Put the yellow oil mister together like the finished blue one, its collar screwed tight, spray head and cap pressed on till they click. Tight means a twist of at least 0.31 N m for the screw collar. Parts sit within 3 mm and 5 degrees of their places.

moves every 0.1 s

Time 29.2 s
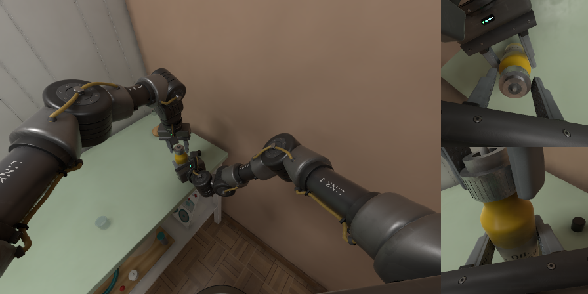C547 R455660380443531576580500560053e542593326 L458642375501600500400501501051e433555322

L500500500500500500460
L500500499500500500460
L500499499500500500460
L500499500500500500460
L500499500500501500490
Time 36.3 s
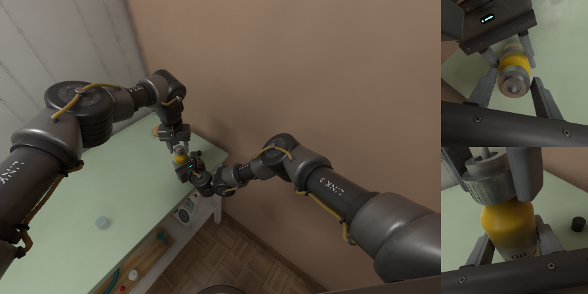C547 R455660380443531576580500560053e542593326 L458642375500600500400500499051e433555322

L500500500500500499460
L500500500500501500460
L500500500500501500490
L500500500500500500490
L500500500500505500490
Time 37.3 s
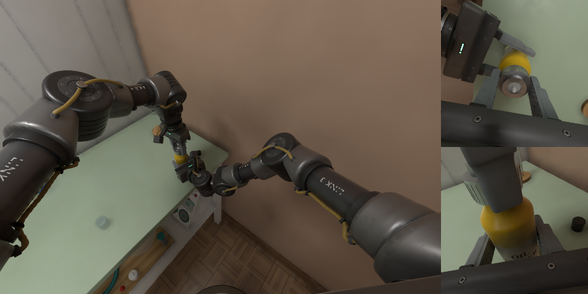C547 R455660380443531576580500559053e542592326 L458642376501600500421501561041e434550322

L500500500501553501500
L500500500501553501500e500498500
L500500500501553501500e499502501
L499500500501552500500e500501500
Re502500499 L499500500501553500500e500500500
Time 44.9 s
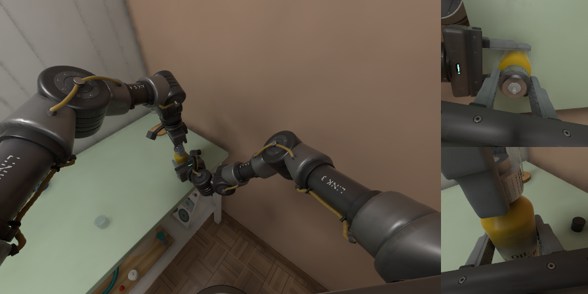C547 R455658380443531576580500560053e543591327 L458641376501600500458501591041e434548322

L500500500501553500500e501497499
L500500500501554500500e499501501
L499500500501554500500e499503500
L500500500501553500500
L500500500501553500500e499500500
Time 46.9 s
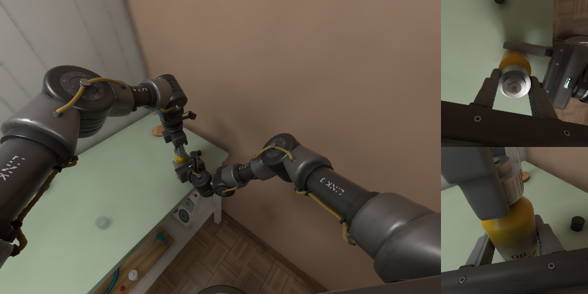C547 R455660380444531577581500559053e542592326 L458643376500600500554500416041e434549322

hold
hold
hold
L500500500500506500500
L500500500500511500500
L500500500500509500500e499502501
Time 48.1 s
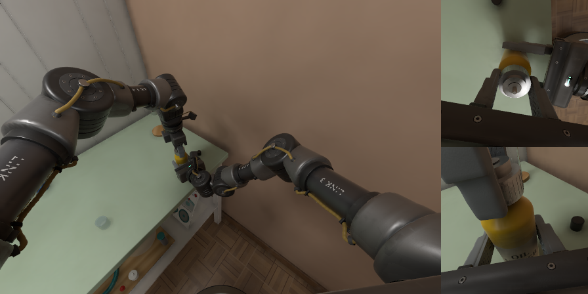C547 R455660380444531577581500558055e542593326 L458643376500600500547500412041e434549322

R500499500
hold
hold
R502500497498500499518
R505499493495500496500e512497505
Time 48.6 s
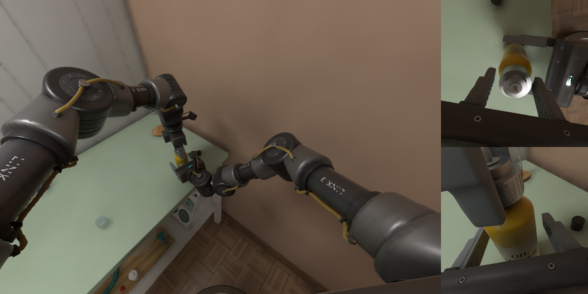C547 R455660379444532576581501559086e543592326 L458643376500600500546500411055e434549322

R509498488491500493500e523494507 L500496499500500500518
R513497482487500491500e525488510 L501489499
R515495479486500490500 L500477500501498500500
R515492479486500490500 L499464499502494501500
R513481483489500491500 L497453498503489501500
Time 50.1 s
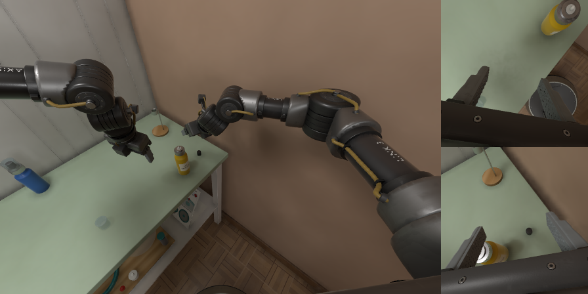C547 R473625391461569561585501553090e561567336 L432619350494597523594513470073e386529306

R503549516498503499500 L467524466504485498500e466515481
R502553507498502499500 L467524466505485498500e468517480
R502553501499502499500 L468524466505486498500
R502545499499502499500 L468524467505486498500
R501532498 L468525467505485498500
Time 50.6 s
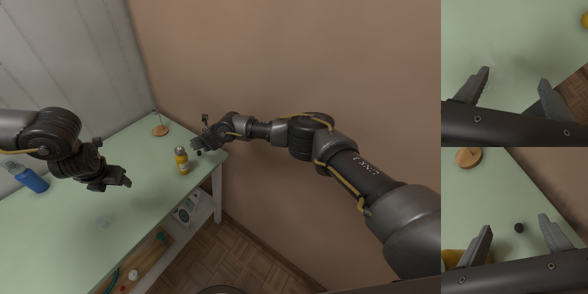C547 R475653397466573559587501549061e555581332 L412634330490594532600510501073e368540294

R500517499 L468526468505485498500
R499507499 L469529468505484498500
L473531471506484498500
L476533475506485498500e478536470
L483529482505488498500
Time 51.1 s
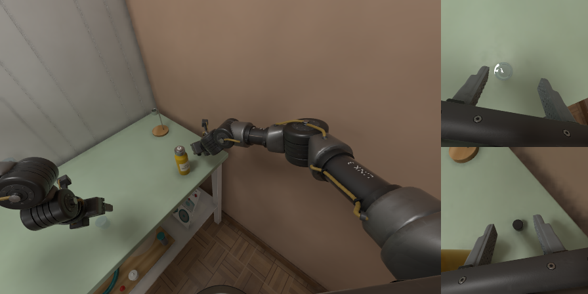C547 R475658397466573559587501549055e553584331 L397651314484591538595504531073e354556279

L491522491504492498500
L497513497502496499500
L500505500
hold
R501500500
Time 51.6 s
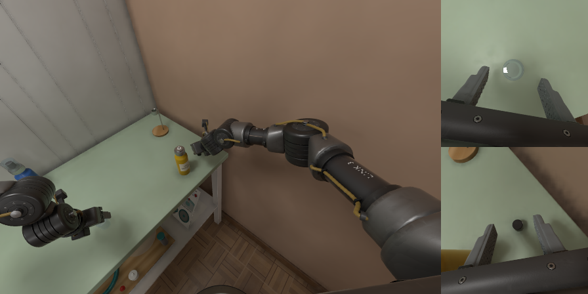C547 R475658397466573559587501549055e553584331 L394657312483590539592501538073e352562274

hold
R499502501 L499502501
R498506503500500499500 L497506505501499500500
R497514505500501499500 L495513509501499499482
R495522508 L495522510
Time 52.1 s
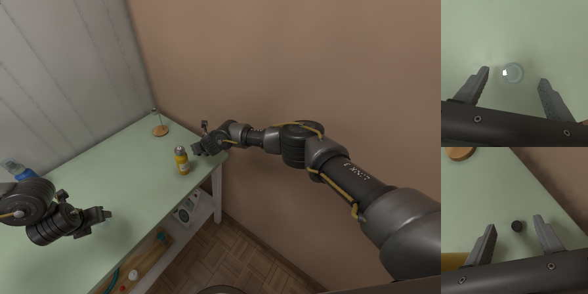C547 R475660398467573559587500549055e550585330 L393659313482590540592501539073e351564273

R494525508500501500482 L496525507
R497524504 L498522503
R500519501 L500517500501499500500
R501513500501500500500 L501513499
R500507500 L501509500500500500500
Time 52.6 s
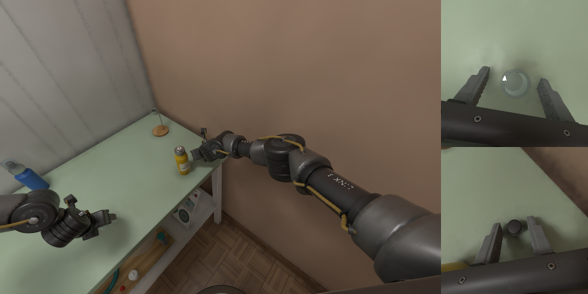C547 R473672401468573560588500548037e541592326 L392671316482590540592500540065e352571272

R500504500
R500501500
hold
R501499500500500500463 L501500499500500500460
L501499499500500500460
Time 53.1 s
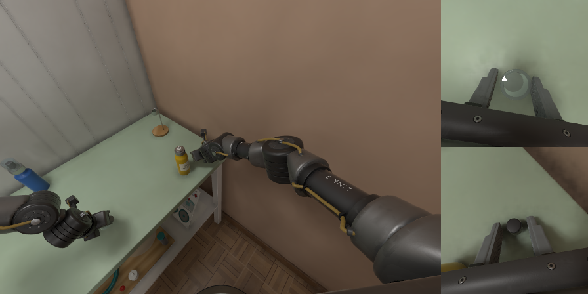C547 R473673401468573560588500548037e541593325 L392673316483590540592500540041e353572272

L500499500500500500460
L500500500
hold
L500500500
hold
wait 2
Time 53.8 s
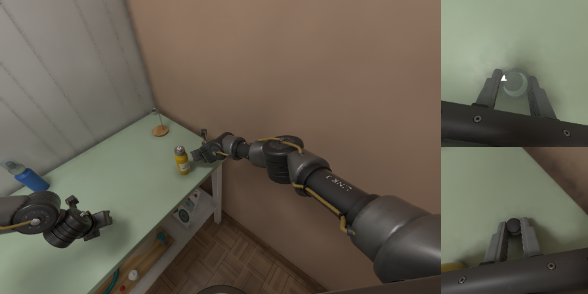C547 R473673401468573560588500548019e541593325 L392673316483590540592500540038e352572272

R500493500 L500493500
R499484499 L502485502500501500500e498489503
R499471498500498500500 L512478511500504500500e505486514
R500460496500497500500 L523475522500508500500e512484525
R500453492499496500500 L531477531499509500500
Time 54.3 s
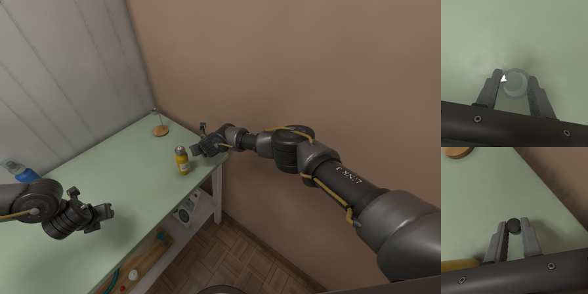C547 R473664400467573560587499549019e548586330 L396666319485590541593499536038e355566277

R498451487499495500500 L535481535499509500500
R497451482500495500500 L537483537500509501500
R496454477500495500500e517471509 L536485537500509501500
R495458473499495500500 L537486538500508500500
R495464472499496500500 L536487537500508499500
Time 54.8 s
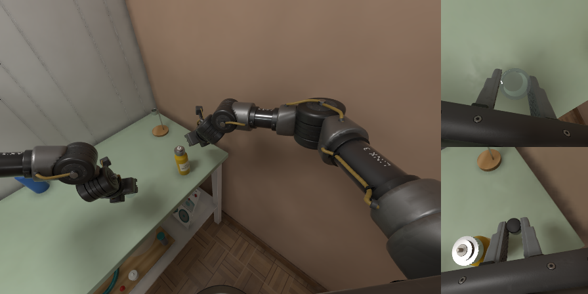C547 R472638391462573557583500556019e558570335 L414656339492590542598500519038e370561297

R497475478 L535488535501508500500
R498486486500498500500 L532489532501507500500e526492522
R498493493 L524492524500506500500
L515495515500504500500
R499500499 L506497506
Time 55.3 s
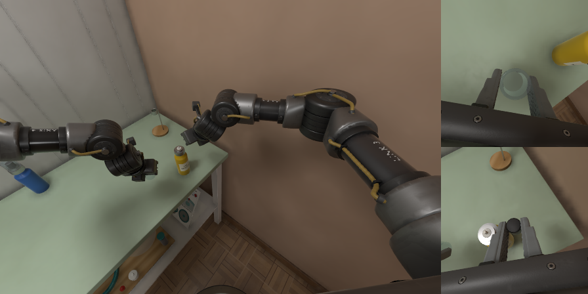C547 R470628382459573555580500560019e560566336 L431650356497590543600500506038e382558306

L501499501
hold
hold
R494500497
R487500493
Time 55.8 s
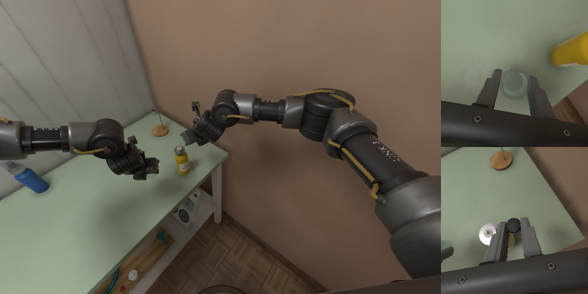C547 R469628382459573555580500560019e559566336 L432650356498590543600500506038e382558307

R478501488
R473502485
R478506487
R486510492
R494511497499500500500
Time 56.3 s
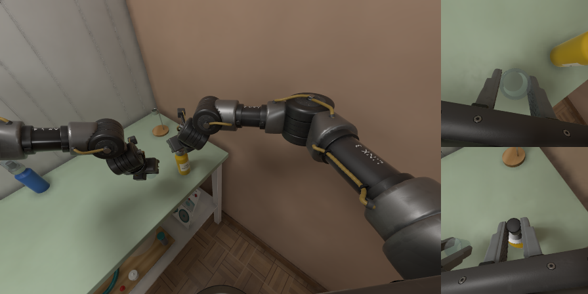C547 R458631376459573555580500560019e549569335 L432650356498590543600500506038e383558307

R500509500
R501508500
R501510499
R501512499 L499500500
R501513500
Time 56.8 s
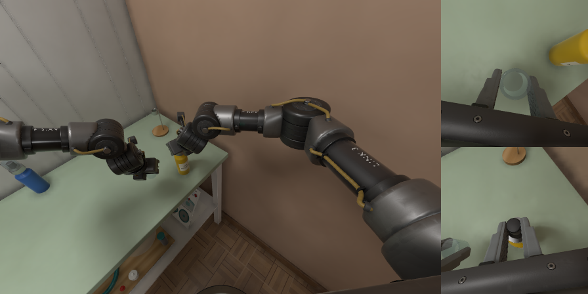C547 R458634376459573555580500559019e548571335 L432650356497590544600500506038e382558307

R500510500
hold
R501507499
R501504500
R500501500
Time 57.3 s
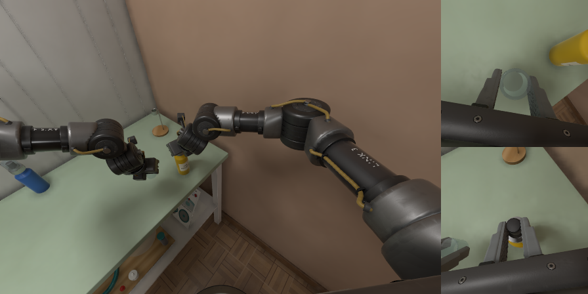C547 R458635376459572555580500559019e548571335 L432650356497590544600500506038e382558307

R500499500
hold
R501498499
hold
hold
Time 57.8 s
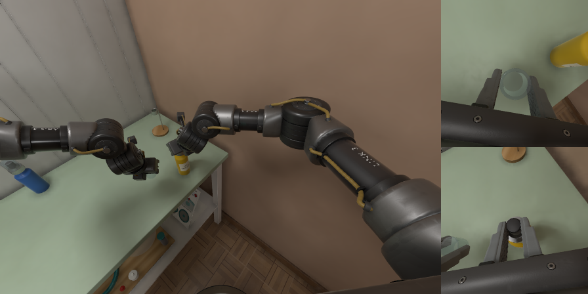C547 R458634376460574554580500560019e548570334 L432650356498590543600500506038e382558307

hold
R499500500
R500501500501500500514
hold
hold
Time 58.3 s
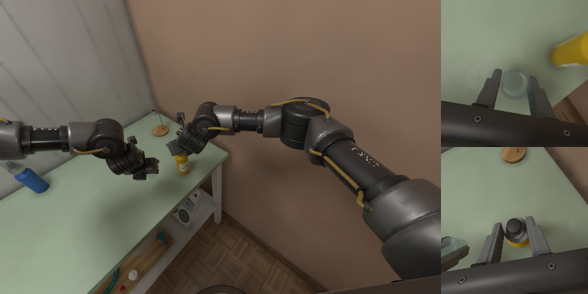C547 R458634376460573555580500560033e548571334 L432650356498590543600500506038e382558307

hold
R500499500499500500537
R500494500
R500487500 L500499500
R503477503499500499500 L501493500500501500500
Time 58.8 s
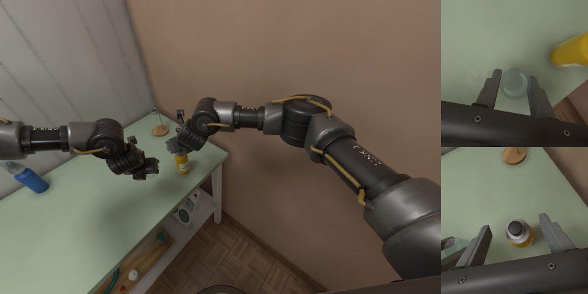C547 R458632376460574554580500560070e548569334 L432650356498590543600500506038e382558307

R508469509497501498500 L503484501500503500500
R516475521494503496500 L510473506500505500500
R524486532492503495500 L518464512500507500500
R529494538492503495500 L527464517500509500500
R531496540493504495500 L534468522500509500500e523477512
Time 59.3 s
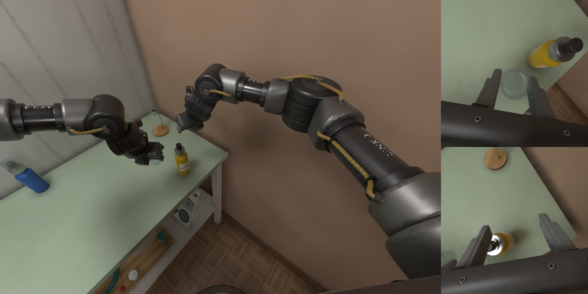C547 R469621391468583546583501555070e548558336 L441633362503590543600500493038e385549309

R528498537494503495500 L536474524500508500500
R524499532494502495500 L534479523500507500500
R517499523496502497500 L526486516500506500500
R510499514498502498500 L516492509
L507496505500502499500
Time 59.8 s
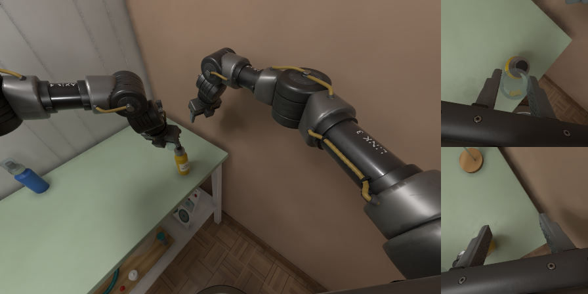C547 R479621404475588540585500552070e541554334 L455625371508590542598500483038e398542315

R501499501
hold
hold
L504500505501499501500
L508502511
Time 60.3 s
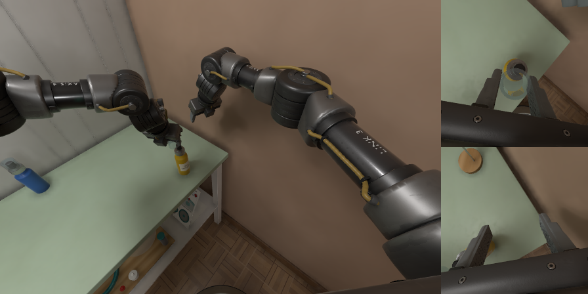C547 R479621404475588540585500552070e540554334 L456625372508590543598500482038e400543315

L509507513
L507512511
L503516506
L500517502
L500515499
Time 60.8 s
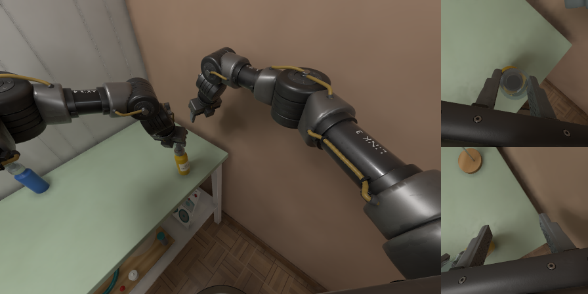C547 R479621404475588540585500552070e540554334 L459633377507590543598500483038e405548317

L500511499
L501509499
L501508500
L500507500
L500509499
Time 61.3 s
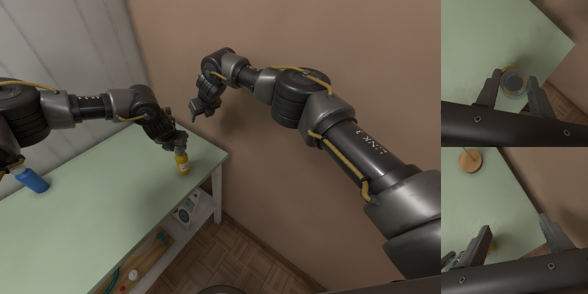C547 R479621404475588541585500552070e540554335 L459636377507590544599500483038e405551318

L500509500
hold
L500506500
L500503500
L500501500
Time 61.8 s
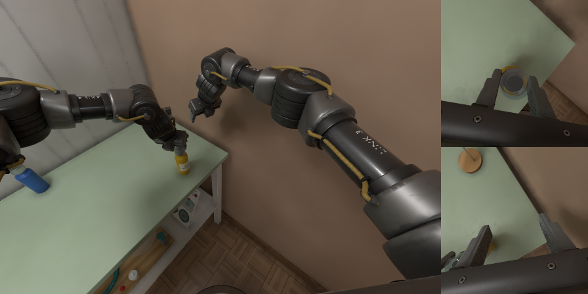C547 R479621404475588540585500552070e540554334 L459636377507590543598500483038e405551318

R500500501 L500498500
hold
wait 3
L500499499500500500514
hold
L500500500
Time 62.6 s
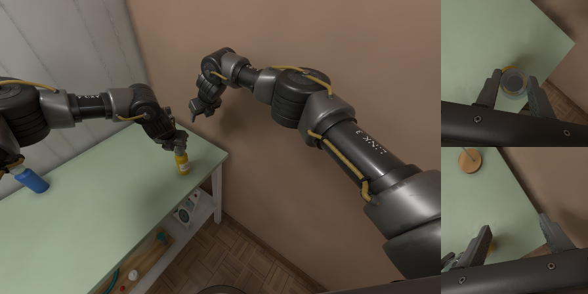C547 R479621404475588540585500552070e540554334 L459636377507590543598500483038e405550317

hold
hold
hold
hold
hold
L500499500500500500523
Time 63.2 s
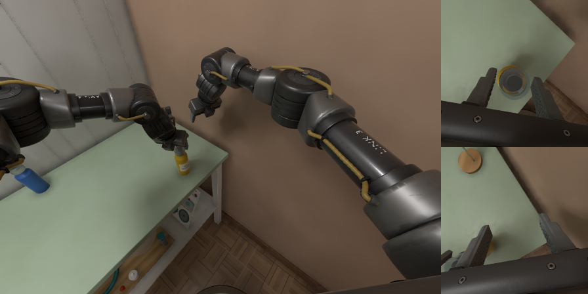C547 R479621404475588540585500552070e540554334 L459636377507590543598500483052e405551318

L500493500
L499485499
L497473496e495480497
L494464491e491471494
L485464481
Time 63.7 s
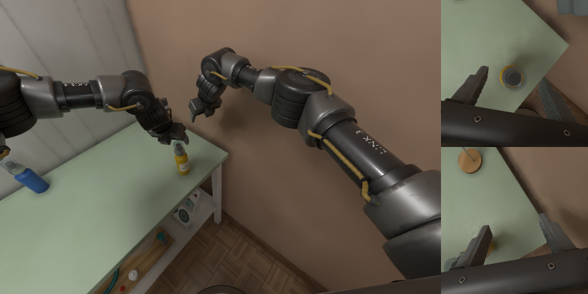C547 R479621404475588540585500552070e540554334 L458627376508590543598500483075e402542316

L476470471
L473477468500500500500
L474482470
L480488477
L489493486
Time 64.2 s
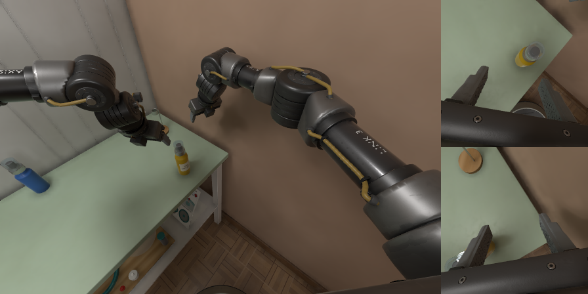C547 R480621404476588540585500552070e541554334 L445612360508590544598500483075e387533307

L496497494
L500500498
hold
hold
hold
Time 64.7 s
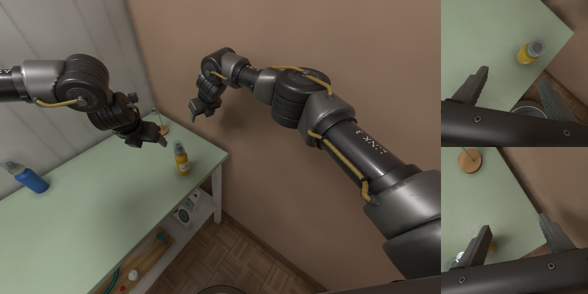C547 R479621404475588540585500552070e540554334 L444612358507590543598500483075e385533306

hold
hold
hold
hold
hold
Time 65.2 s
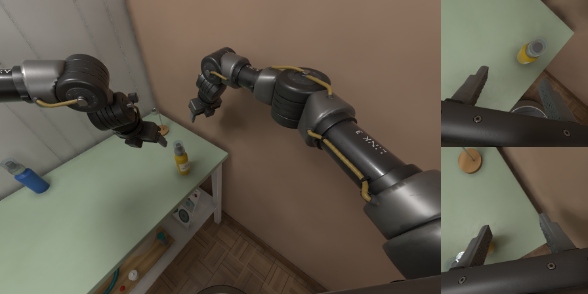C547 R479621404475588540585500552070e540554334 L444612358507590543598500483075e385533306

hold
hold
hold
hold
hold
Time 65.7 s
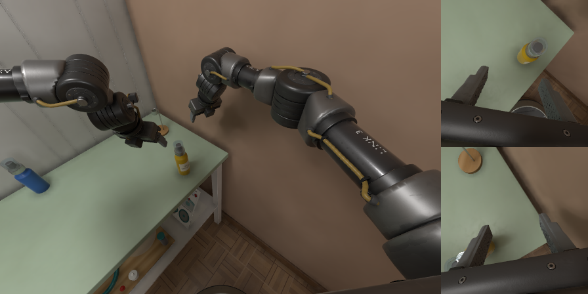C547 R479621404475588540585500552070e540554334 L444612358507590543598500483075e385533306

done
